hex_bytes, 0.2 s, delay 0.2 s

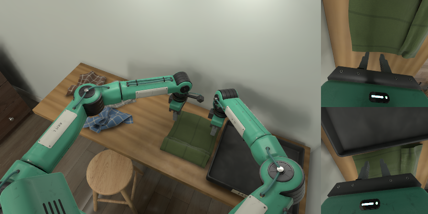R 251 876 520, -4 99 -10, -43 -11 -90, 32. L 81 875 599, -4 99 -10, -44 -11 -89, 32. Base. Camera 927, 0 80 60, 100 0 0

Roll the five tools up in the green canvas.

808791809862812800B497FA78F8078378007FDB49800800800
